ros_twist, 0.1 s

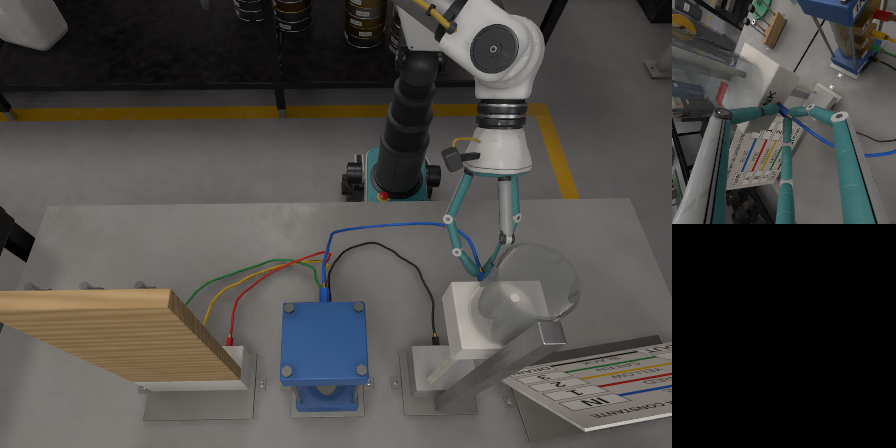R 723 7 1169, 66 4 -75, -75 -5 -66, 16, tips 0 -16 200, 9 10 199, -7 11 199. Base. Camera 981 -196 1738, -50 -2 -87, -4 100 0

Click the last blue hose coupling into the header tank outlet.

twist: {linear: {x: -0.043, y: 0.007, z: -0.007}, angular: {x: 0.00, y: 0.00, z: 0.00}}
gripper: {position: 0.009}
thumb: {thumb_x: 0.000, thumb_y: 0.000, thumb_z: 0.000}
index: {index_x: 0.000, index_y: 0.000, index_z: 0.000}
middle: {middle_x: 0.000, middle_y: 0.000, middle_z: 0.000}
cmd_vel: {linear: {x: 0.000, y: 0.000}, angular: {z: 0.00}}
